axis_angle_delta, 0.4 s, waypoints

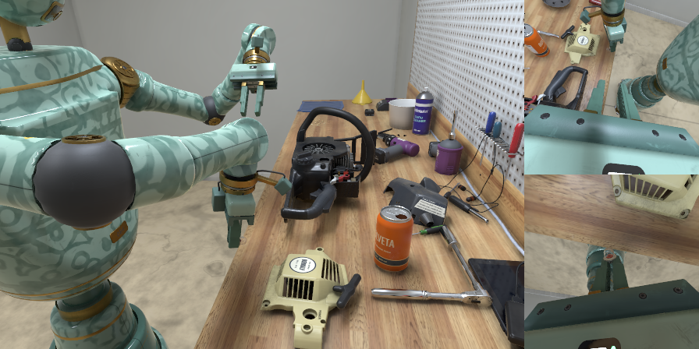R 408 -5 79, -18 2 -98, 41 -91 -9, 7. L 401 241 278, 1 -71 -70, -100 -2 0, 24. Camera 606 -553 475, -21 89 -41, 98 20 -6

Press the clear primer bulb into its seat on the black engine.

right position: 0.1 1.5 2.6; rotation: 0.55 -0.43 0.71 26.2; gripper: 0.4
left position: 0.0 0.0 0.0
